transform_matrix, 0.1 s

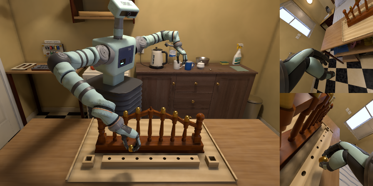R 462 -526 115, 0 -1 -100, 94 34 0, 14, tips 12 26 105, 20 53 105, 5 52 105. L 417 250 287, 0 1 -100, -94 34 0, 29, tips 13 -19 105, 20 -60 105, 6 -60 105. Base. Camera 750 -976 611, -44 79 -42, 87 49 1
right matrix: -0.343 0.939 0.004 0.462 0.939 0.343 -0.005 -0.526 -0.006 0.002 -1.000 0.115; gripper: 0.014; thumb: 0.012 0.026 0.105; index: 0.020 0.053 0.105; middle: 0.005 0.052 0.105
left matrix: -0.343 -0.939 0.002 0.417 -0.939 0.343 0.005 0.250 -0.006 0.000 -1.000 0.287; gripper: 0.029; thumb: 0.013 -0.019 0.105; index: 0.020 -0.060 0.105; middle: 0.006 -0.060 0.105
base: 0.000 0.000 0.000

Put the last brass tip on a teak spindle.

right matrix: -0.344 0.939 -0.002 0.466 0.939 0.344 0.004 -0.499 0.004 -0.001 -1.000 0.154; gripper: 0.000; thumb: 0.013 0.036 0.101; index: 0.019 0.048 0.104; middle: 0.005 0.048 0.103
left matrix: -0.343 -0.939 0.002 0.417 -0.939 0.343 0.004 0.250 -0.005 -0.001 -1.000 0.287; thumb: 0.012 -0.019 0.105
